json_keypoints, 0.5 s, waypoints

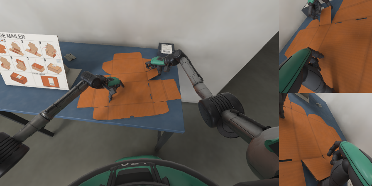R 651 -144 29, 14 16 -98, 62 76 22, 31, tips 16 15 108, 16 79 109, 6 44 74, -10 40 66, -21 39 60. L 510 90 12, 0 0 -100, -77 63 0, 73, tips 15 13 123, 15 -106 124, 6 -44 74, -10 -40 66, -21 -39 60. Base. Head -5 50. Camera 101 -7 549, 59 -6 -81, -9 -100 1
{"right": {"points": [634.1, -162.9, 146.5, 635.4, -163.0, 23.7, 667.2, -124.1, 34.8], "thumb": [15.8, 14.7, 108.0], "index": [15.9, 78.7, 108.5], "middle": [6.3, 43.5, 74.3], "ring": [-9.8, 40.2, 65.8], "little": [-21.5, 38.9, 59.6]}, "left": {"points": [509.4, 89.4, 132.0, 473.8, 119.1, 11.9, 545.8, 60.3, 12.0], "thumb": [15.2, 13.1, 122.6], "index": [15.2, -105.9, 123.6], "middle": [6.1, -43.8, 74.1], "ring": [-9.7, -39.6, 66.5], "little": [-21.0, -38.8, 60.1]}, "base": [0.0, 0.0, 0.000], "head": [-0.088, 0.874]}

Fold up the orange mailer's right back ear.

{"right": {"points": [637.4, -86.8, 174.8, 636.2, -88.9, 52.1, 667.8, -49.8, 61.8], "thumb": [16.4, 15.2, 108.1], "index": [15.8, 78.8, 108.5], "middle": [6.2, 43.8, 73.9], "little": [-21.3, 38.9, 60.2]}, "left": {"points": [508.9, 89.5, 117.7, 478.5, 114.4, -2.2, 538.4, 64.9, -2.5], "thumb": [15.3, 0.1, 126.7], "index": [17.1, -108.2, 123.3], "middle": [6.1, -43.8, 74.0], "ring": [-9.8, -39.7, 66.2], "little": [-20.7, -38.8, 60.1]}, "head": [-0.086, 0.874]}
